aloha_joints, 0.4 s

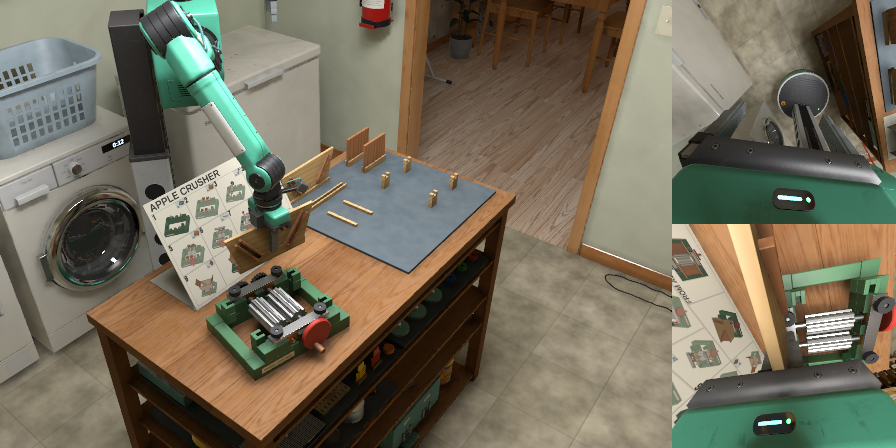R joints 16 124 -77 102 -50 36 -65, 192 -740 176, 0 1 -100, 47 -89 -1, 9. L joints 108 68 -77 137 -63 105 -107, 352 278 429, -1 0 -100, 0 -100 0, 110. Torso joints 790. Base. Camera 69 -2018 1138, 18 80 -58, 98 -22 0
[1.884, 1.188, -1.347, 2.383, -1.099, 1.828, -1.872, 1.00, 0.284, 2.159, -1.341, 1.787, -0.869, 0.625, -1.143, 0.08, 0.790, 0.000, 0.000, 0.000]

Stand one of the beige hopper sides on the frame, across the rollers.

[1.883, 1.187, -1.348, 2.381, -1.102, 1.829, -1.872, 1.00, 0.390, 2.113, -1.474, 1.622, -0.794, 0.695, -1.303, 0.00, 0.790, 0.000, 0.000, 0.000]
